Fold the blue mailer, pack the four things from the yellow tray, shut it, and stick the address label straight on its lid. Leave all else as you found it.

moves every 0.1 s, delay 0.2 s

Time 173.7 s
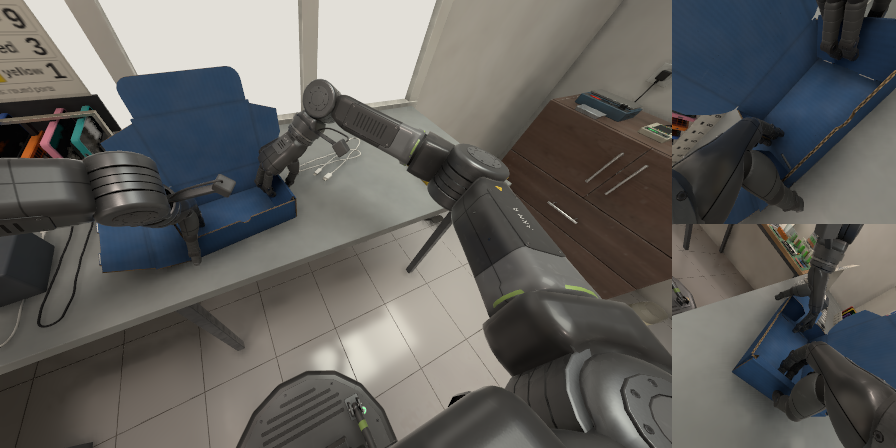C552 R475600355487599508416494446020t516532622i523568625m506567625r490542559l479541553e563560325 L437605318502599483538483409096t510506624i521397625m503391625r489400623l472397603e391524254 E476540

R501510500i499484496m500485494
R499513499500500498500
R498517498503500495500t502524491i498482495m499484493r500500499e496499501
R498518498503500494500t503525489i497482494
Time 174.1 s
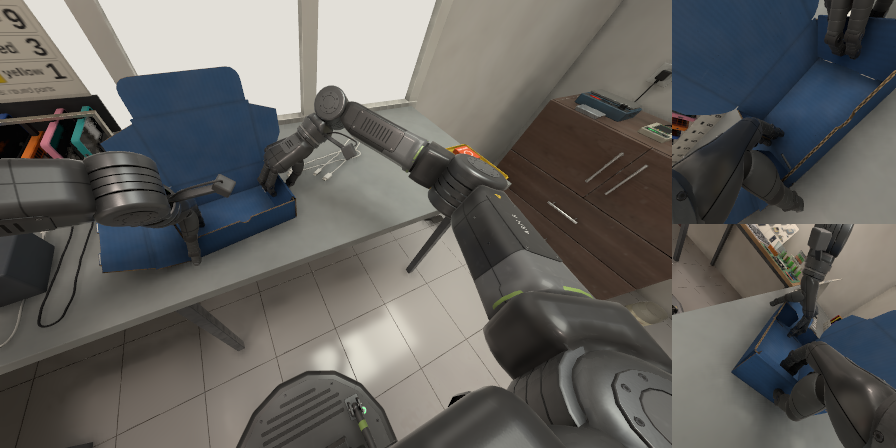C552 R476600356478597503418483445018t516534622i524567625m507567625r490543558l478541553e564564324 L437605319502599483538483409096t510506624i521397625m503391625r489400623l472397603e391524254 E476540

R499518498t503527488r500500499l500501499
hold
Rt504529487i498482494m499483493r500501499
hold
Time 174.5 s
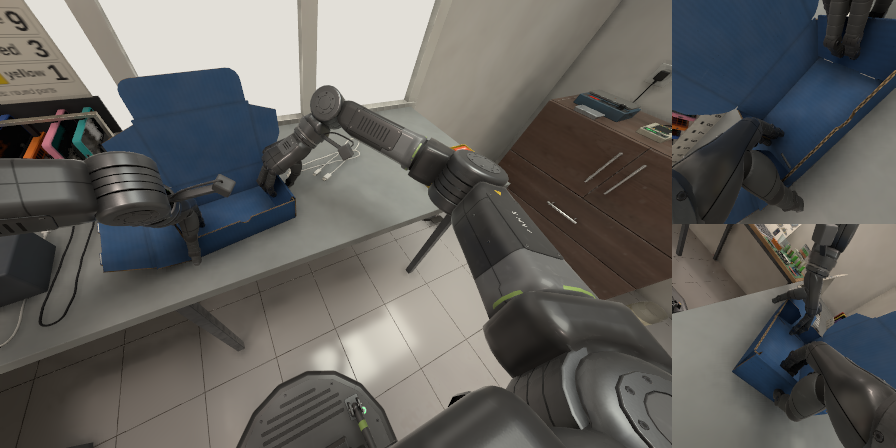C552 R475601357481598506417487445017t515534622i523566625m506566624r490542557l478542552e563562325 L437605319502599483538483409096t510506624i521397625m503391624r489399622l472397603e391524255 E476540

R499517499501500496500t504527488m500484493r500500499l500500499
R497516498504501492500t503521493i499486496m500488496
R496514497507502487500t502516495i499489497m500490497
R495512496509502483500t501513497i499491498m500492498
R494510496510502482500t501511497i499493498m500494498
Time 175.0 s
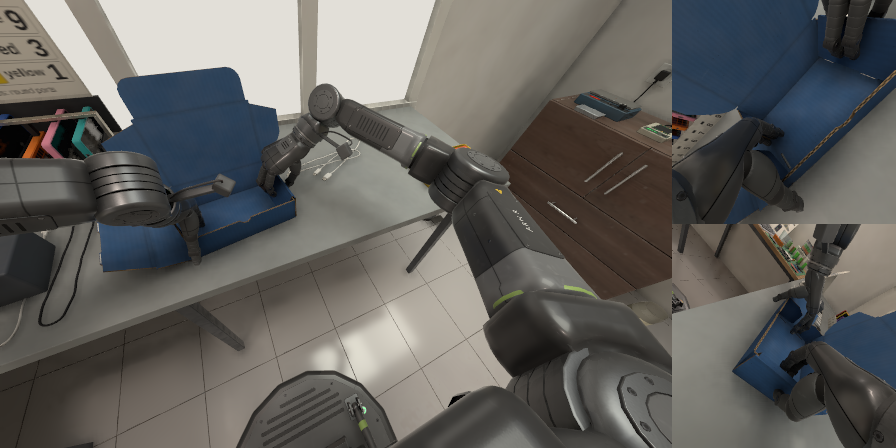C552 R475601356485599508416492446018t516533622i523566625m506566624r490543556l478542551e563562326 L437605319502599483538483409096t510506624i521397625m503391624r489399622l472397603e391524255 E476540

R494509496511502482500t501510497i500495499m500495499
R495507497511503483500t501510498i500497500m500497500
R496505497511503483500t501512497
R496503497510502485500t501518495i499496499m500496500
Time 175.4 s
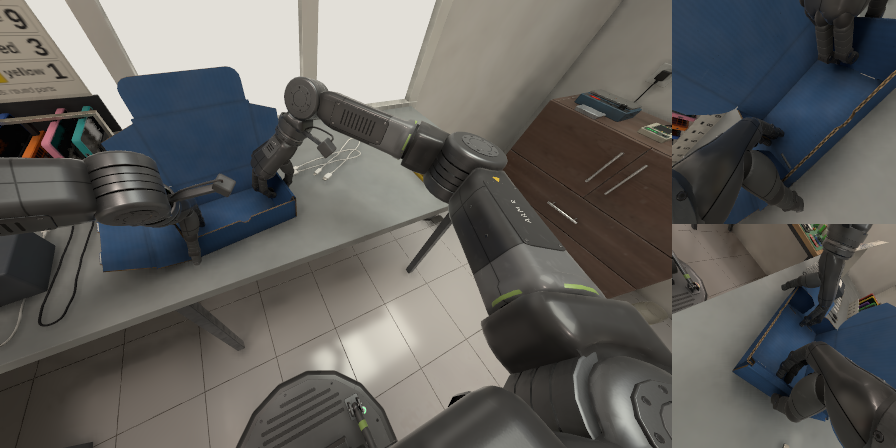C552 R474600355506598520415516449022t516527624i523563624m506563623r490543556l478542551e559555326 L437605319502599483538483409096t510506624i521397625m503391624r489399622l472397603e391524254 E476540

R498502498507501489500t501518495m500497500
Rt500518495i500496499
R500501499t500520495m500496500
Rt501524493i499493498m500494499
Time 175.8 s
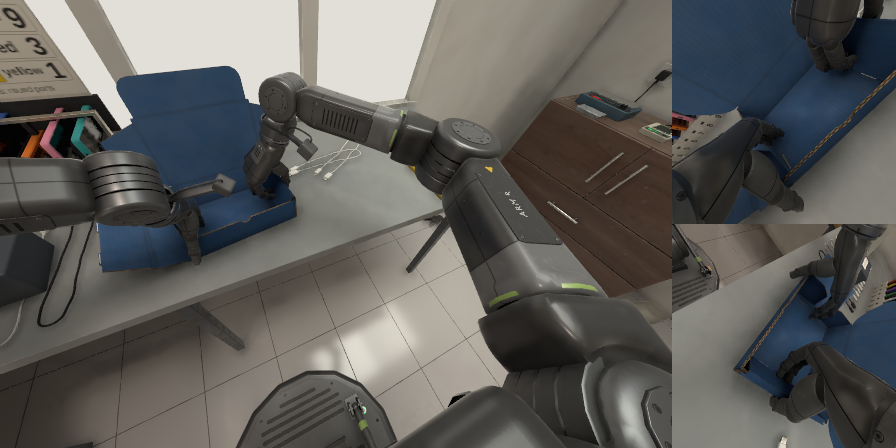C552 R474600354521594529418533453025t516525624i523564624m506564623r490543556l478542551e553550326 L437605319502599483538483409096t510506624i521397625m503391624r489400623l472397603e391524254 E476540

Rt501525492i499492498m500493498
Rt503536486i498487496m499488496
R501501499t503540483i498484495m499486495
R502501500501500499500t503540482i498484494
R502501500499499502500m500485494
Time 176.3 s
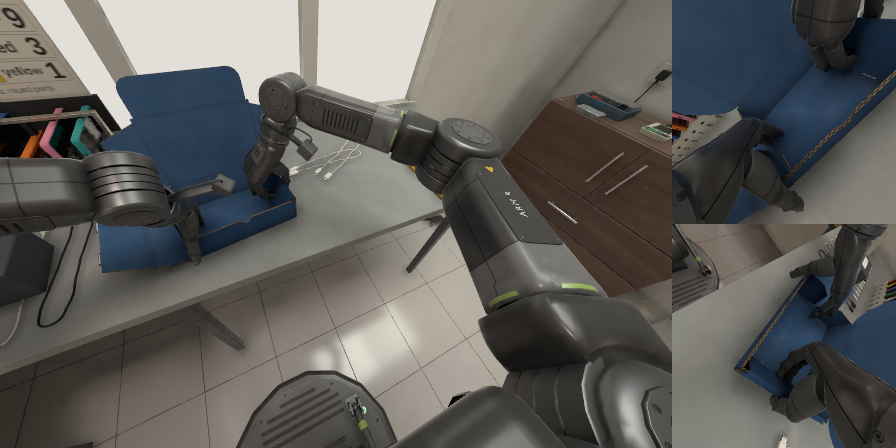C552 R474601354521594528418532453024t516525624i523564624m506564623r490543556l478542551e553550326 L437605318502599483538483409096t510506624i521397625m503391624r489400623l472397603e391523253 E476540

R502501500497499504500i498483494e505502500
R501500500496499505500
R502500500495499506500
R502500501495498507500
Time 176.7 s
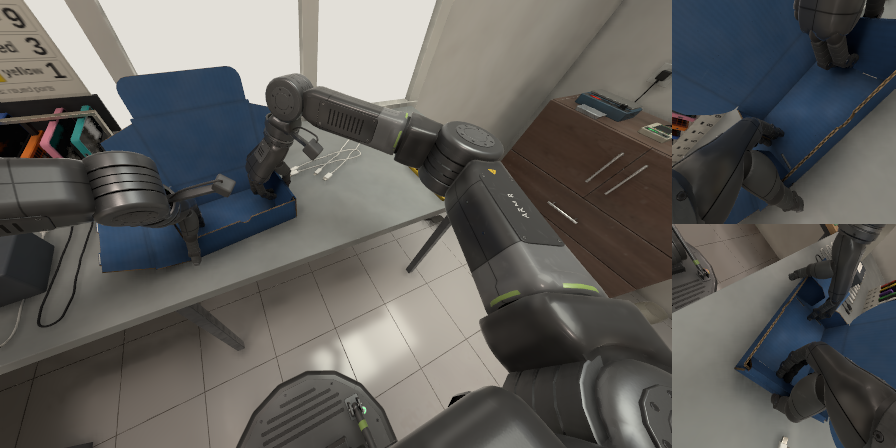C552 R474601355516595526417527452022t516528624i523564624m506565624r490543556l478542551e555552326 L437605318502599483538483409096t510506624i521397625m503391624r489400623l472397603e391523253 E476540

R502500501494498508500t504536484m499484493
R502500501494498509500
R502500501494498509500t504533485
R502500500494498509500
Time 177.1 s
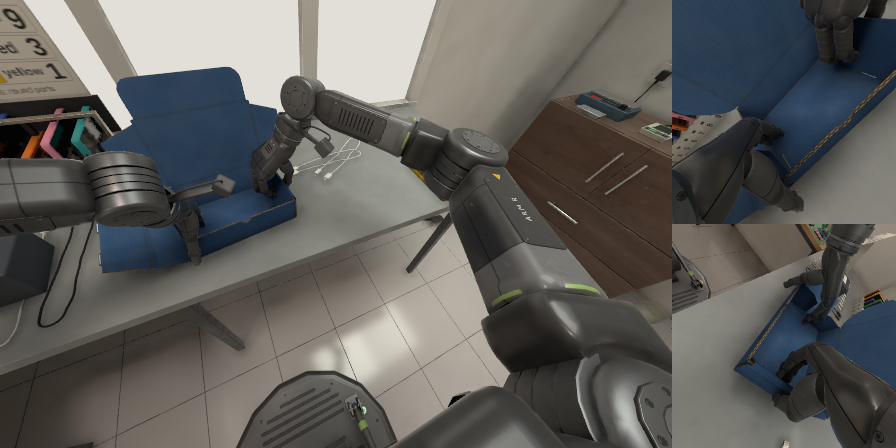C552 R475600355506598519416515449019t516531623i522563624m507564624r490543556l478542551e558554326 L437605318502599483538483409096t510506624i521397625m503391624r489400623l472397603e391524254 E476540

R502500500494498510500i498482493m498483492
R502500501493498511500
R502501501492498511500
R502502501492498510500t504530487
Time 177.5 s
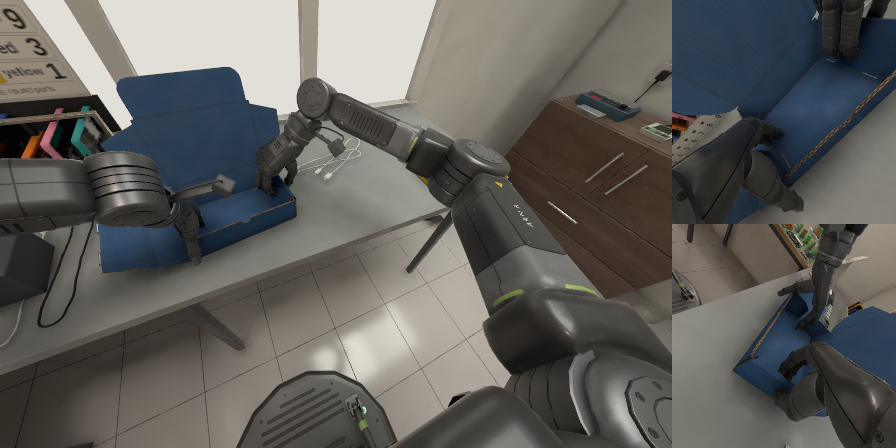C552 R475600355493599512416500446016t516533622i522564625m507564624r490543556l478542551e562558325 L437605318502599483538483409096t510506624i521397625m503391624r489400623l472397603e391524254 E476540

R501505500495499508500
R500510500498499504500
R499514499500500499500t503527488i499481492
R498517498502500495500
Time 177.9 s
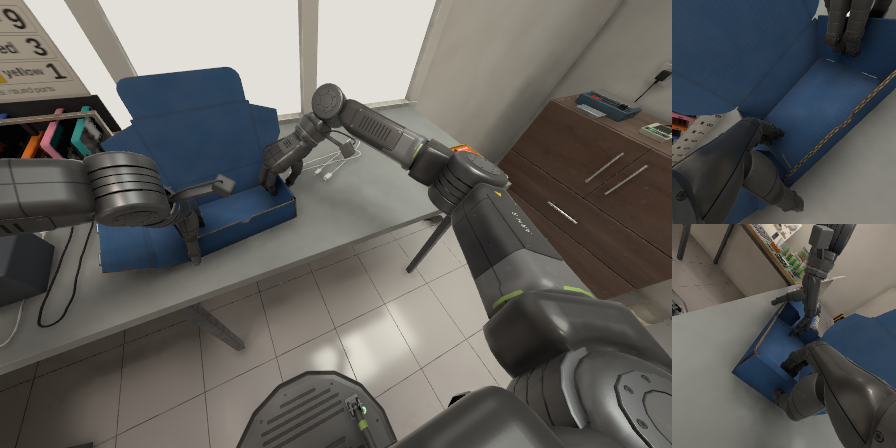C552 R476600356480598503418485445014t515535622i522564625m506563624r490543556l478542551e564563324 L437605318502599483538483409096t510506624i521397625m503391624r489400623l472397603e391524254 E476540

R498518498503501494500t504529486i499483493m500485493
Re498500501
R499518499
hold
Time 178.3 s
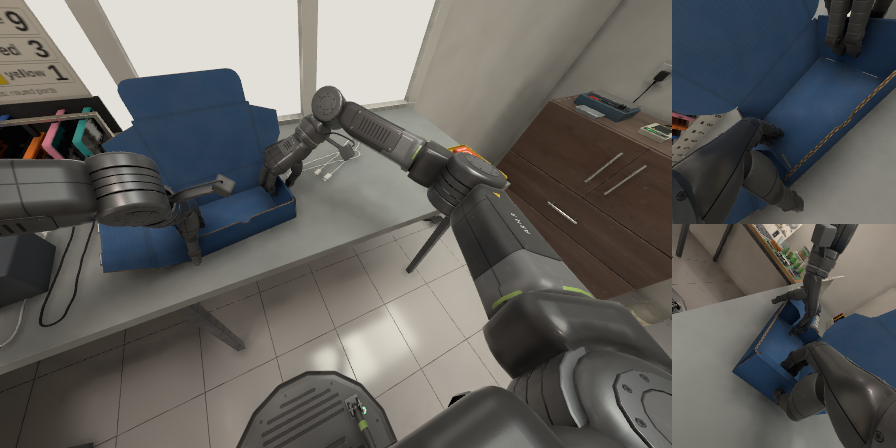C552 R475601357481598506417487445014t515535621i523564624m506563623r490543556l478542551e563563325 L437605319502598483538483409096t510506624i521397625m503391624r489400623l472397603e391524255 E476540

hold
R498513498501500495500t503522491i498488496m499489496
R498508497503500493500t501508498i499496499m500496499
R497502497504500491500t500499500i501500500m501500500
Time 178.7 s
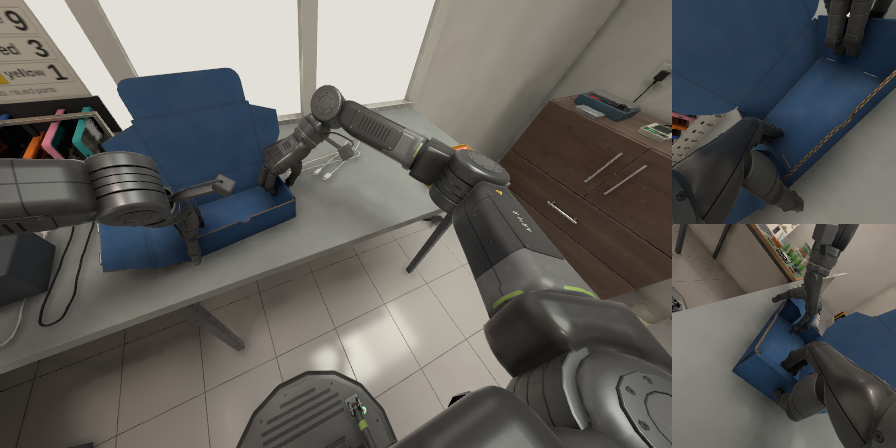C552 R475601357482598506417488446014t516535621i523564624m506564623r490543556l478542551e564562325 L437605319502599483538483409096t510506624i521397625m503391624r489400623l472397603e391524255 E476540

R497499497504501491500i501500500m501500500
R496498497506502489500t500502499
R496498496509502486500t499497502i500503501m499503502r500498510l501497509
R495499496511502484500t500502501i500500501m499501501r500498509l501497508
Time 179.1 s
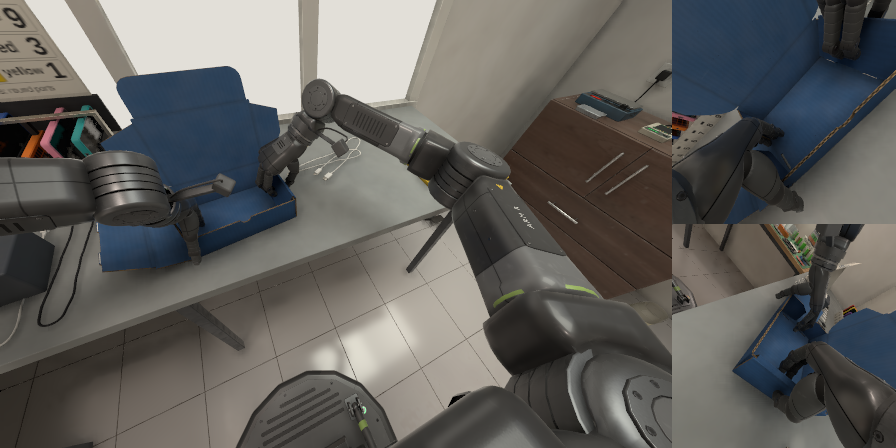C552 R475600356492599511415499447019t516531622i524565624m507564623r490543556l478542551e562559325 L437605319502599483538484409096t510506624i521397625m503392624r489400623l472397603e391524254 E476540

R496500496511502484500t501510499i499497500m499497500r500499505l501499504
R496500497510502486500t501516496i499493498m500493498r500500497l501501498
R497500497508502488500t501512497i499496499m500496499r500500497
R497499498505501493500t500509498r500500497l501501498
